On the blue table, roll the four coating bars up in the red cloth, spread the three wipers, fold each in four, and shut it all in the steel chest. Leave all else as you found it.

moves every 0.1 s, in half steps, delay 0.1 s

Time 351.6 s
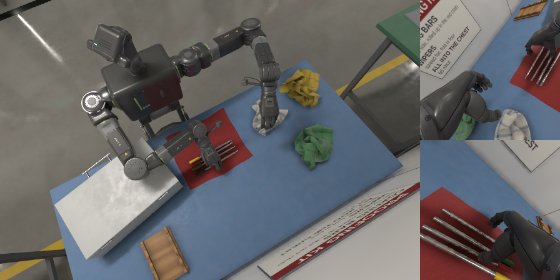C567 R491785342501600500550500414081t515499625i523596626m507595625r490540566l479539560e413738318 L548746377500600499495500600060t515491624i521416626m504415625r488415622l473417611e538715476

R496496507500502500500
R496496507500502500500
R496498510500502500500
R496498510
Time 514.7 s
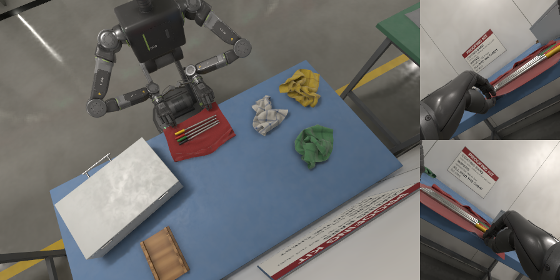C567 R437790395534571438533429438000t515540624i523547625m506548625r490541562l479540556e344754405 L483790420533571438467570563000t515461624i523446624m506446624r490459562l479461556e532751487

R504482493512500508500 L507482492512500505500
R505476491515500507500e502472486 L509476489515500507500i500501500
R507476492516500509500t501506498i499496499 L506478490516500509500t500495499m500501500
R508476491518500510500t501508497i499495498m500496498 L506476490518500510500t500495498i499502499m500502499
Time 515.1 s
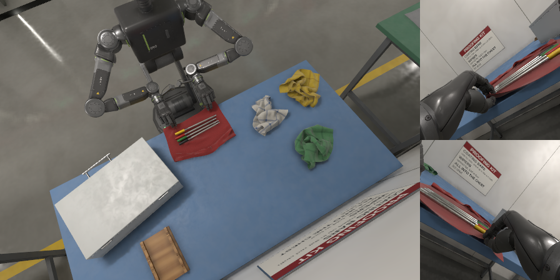C567 R437788393531577444536436432000t515540624i523547625m506548625r490541562l479540556e344750402 L484787418530577444464564568000t516458623i524445625m506446624r490459562l479461556e534747487

R508476488519500511500t501509497m500495498r500500499 L508476488519500511500t500494498i499503499r500500499
R507476485521500510500t501510497i498494498 L510476485521500510500t500493498i499504499m500503499l500499499
R507476482522500511500t501511496m499494497l500500499 L512478484522500511500t501492497m500504498e512462495
R510478479522500511500t501512495i497493497m499493496r500500499 L511480481522500511500t501491496i499505498r500500499
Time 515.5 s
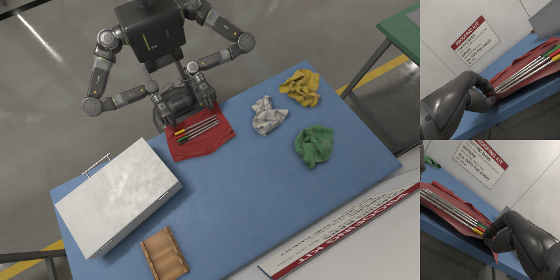C567 R439784391525586455540449424000t515540624i524547625m507548625r490541561l479540556e344744400 L486783416525586455460551576000t516457623i523445625m506447624r490459561l478460555e536741487

R511480478524500512500t501514495 L513480479522500514500t501489496i499506498m500505498l501500499
R512484476524500512500i497493497m498492496r500501499l500501499e510462485 L514482478524500512500t501488496r500499499
R512484476524500512500t502516494r500501499 L515484476524500512500t501487495i499507497m499506497r500499499
R514486475524500512500t502517494i496492497m499492496r500501498l500501499 L515488473524500512500t501486494i498508497r500499499l500500499
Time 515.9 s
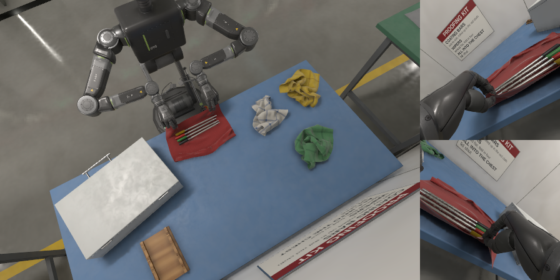C567 R441781387517594470544466417000t515539624i524546624m506547625r490542560l478540555e346737397 L488780412517594471456534583000t516457623i524445625m507447624r490459560l479460554e538734486

R515490473524500512500t502518493 L515492473524500512500t501485494m499507497r500500498
R515492473524500512500t503519492i497492496m499491495l500500499 L515492473524500512500t501484493i498509497m500507497
R515496473524500512500t502520491i497490495 L515494473522500514500t502483492i498510496m500508496l500499499
R514498475521500513500t502521491m498490494r500500499 L514498475519500511500t502481492r500499499
